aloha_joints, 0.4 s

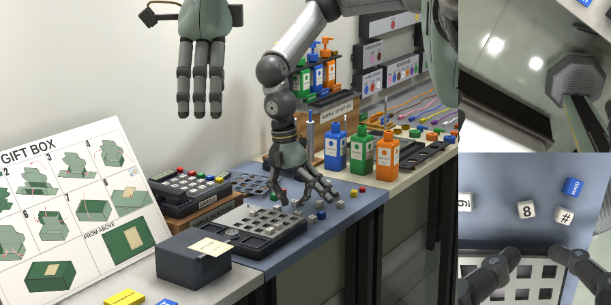R joints 80 42 -112 107 -65 -8 -9, 410 -201 62, -12 4 -99, -95 30 13, 24, tips 0 -22 145, 23 99 132, 0 20 147, -23 101 130. L joints -18 138 21 102 -73 43 -145, 479 410 472, 0 0 -100, 0 -100 0, 126, tips 0 76 145, 23 -74 147, 0 -74 147, -23 -74 147. Torso joints 821. Base. Camera 262 1490 743, 16 -94 -31, -99 -16 -3
[-0.314, 2.412, 0.362, 1.776, -1.281, 0.749, -2.527, 1.00, 0.000, 0.076, 0.145, 0.023, -0.074, 0.147, 0.000, -0.074, 0.147, -0.023, -0.074, 0.147, 1.391, 0.728, -1.950, 1.868, -1.143, -0.145, -0.160, 0.19, 0.000, -0.022, 0.145, 0.023, 0.099, 0.132, 0.000, 0.020, 0.147, -0.023, 0.101, 0.130, 0.821, 0.000, 0.000, 0.000]

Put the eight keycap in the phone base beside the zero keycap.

[-0.315, 2.412, 0.362, 1.776, -1.281, 0.749, -2.527, 1.00, 0.000, 0.076, 0.145, 0.023, -0.074, 0.147, 0.000, -0.074, 0.147, -0.023, -0.074, 0.147, 1.369, 0.794, -1.980, 1.854, -1.110, -0.155, -0.295, 0.20, 0.000, -0.022, 0.145, 0.023, 0.101, 0.131, 0.000, 0.020, 0.147, -0.023, 0.102, 0.130, 0.821, 0.000, 0.000, 0.000]
